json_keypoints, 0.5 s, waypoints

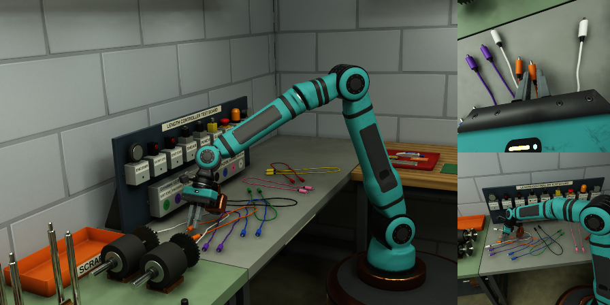R 439 682 34, -8 49 -87, 99 17 0, 13. Camera -695 1761 668, 64 -72 -25, -75 -65 -5
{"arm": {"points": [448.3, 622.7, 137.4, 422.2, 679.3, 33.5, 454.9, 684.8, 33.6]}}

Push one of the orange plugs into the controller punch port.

{"arm": {"points": [467.4, 616.0, 159.5, 409.7, 638.7, 56.3, 420.0, 655.8, 56.3]}}
